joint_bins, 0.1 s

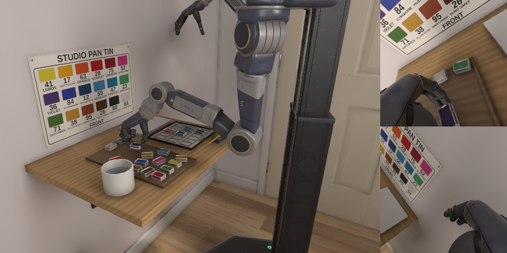R joints 92 88 -45 111 93 -98 18, 366 -383 409, 0 0 -100, 100 0 0, 96, tips 15 -12 123, 21 106 124, 4 106 125, -13 107 122, -28 104 102. L joints -54 11 38 98 -13 -69 8, 484 69 48, 1 0 -100, -99 11 -1, 34, tips 15 -22 124, 23 -71 125, 6 -71 125, -10 -40 60, -21 -40 54. Torso joints 674. Base. Camera 117 965 495, 17 -91 -37, -98 -18 0

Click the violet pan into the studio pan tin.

128 128 128 128 128 128 128 255 128 128 128 128 128 128 128 128 128 128 128 128 128 128 128 122 125 124 133 128 126 134 52 128 128 128 128 128 128 128 128 128 128 127 127 128 128 127 128 128 128 128
